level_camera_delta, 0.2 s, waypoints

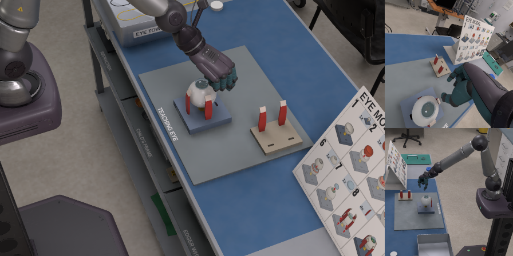R 64 1125 1155, 6 99 14, 87 1 -49, 20, tips 15 22 124, 15 72 126, 6 43 74, -10 40 66, -21 39 60. Base. Camera 1295, 0 75 67, 100 1 0

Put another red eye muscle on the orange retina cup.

R529497494500472499501t500499500i500500500m500500499r500500500l499500499 B500500500
